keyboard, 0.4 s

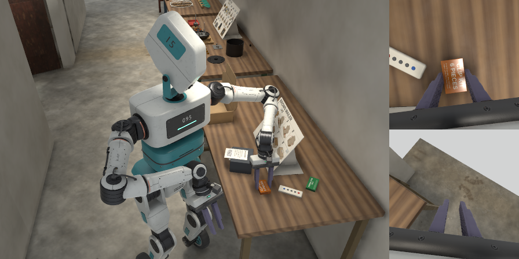R 76 1093 836, 30 91 -30, -81 7 -58, 26. L 318 1201 1165, 3 98 -17, -98 0 -18, 51. Base. Camera 2039, -1 60 80, 100 1 0

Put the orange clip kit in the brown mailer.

L> d1 r52 x4
